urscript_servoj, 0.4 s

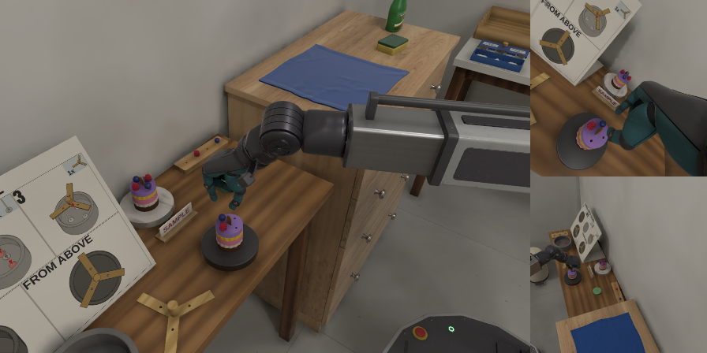R joints -12 90 113 -16 -56 27, 741 124 932, 0 0 -100, 99 -17 0, 12, tips 15 26 122, 15 70 123, 7 36 87, -8 32 78, -18 32 70. Torso joints 635. Base. Camera 486 648 1495, 23 -72 -65, -94 -33 3
servoj([-0.2147, 1.5664, 0.113, -0.2755, -0.9757, 0.4734])
rq_move(223)
set_thumb([0.015, 0.026, 0.122])
set_index([0.015, 0.070, 0.123])
set_middle([0.007, 0.036, 0.087])
set_ring([-0.008, 0.032, 0.078])
set_little([-0.018, 0.032, 0.070])
set_torso([0.635])
set_base([0.000, 0.000, 0.0000])

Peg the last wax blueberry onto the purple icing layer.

servoj([-0.0794, 1.5571, 0.144, -0.2064, -0.9419, 0.3531])
rq_move(220)
set_little([-0.018, 0.033, 0.071])
set_base([0.000, 0.000, 0.0001])
